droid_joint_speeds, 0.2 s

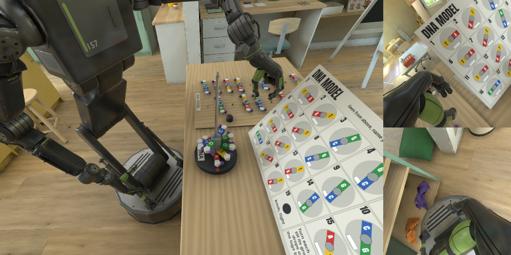R joints -34 18 -16 75 69 -20 39, 121 -144 545, 10 87 -48, 43 -47 -77, 96, tips 15 -12 123, 21 106 124, 4 106 125, -13 107 122, -28 104 102. L joints 85 49 -101 104 46 -63 84, 546 216 935, 3 -9 -100, -97 -23 -1, 29, tips 15 -25 124, 24 -69 125, 6 -69 125, -10 -41 66, -21 -39 59. Torso joints 462. Base. Camera 620 -331 1307, -41 57 -71, 85 52 -8

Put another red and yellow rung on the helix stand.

[-0.03, 0.00, 0.02, 0.05, -0.07, -0.02, 0.06, 0.00, 0.000, 0.000, 0.000, 0.000, 0.000, 0.000, 0.000, 0.000, 0.000, 0.000, 0.000, 0.000, 0.000, 0.000, 0.000, 0.00, 0.17, -0.07, -0.46, 0.10, 0.28, -0.21, 0.70, 0.000, 0.000, 0.000, 0.000, 0.000, 0.000, 0.000, 0.000, 0.000, 0.000, 0.000, 0.000, 0.000, 0.000, 0.000, -0.009, 0.000, 0.000, 0.00]
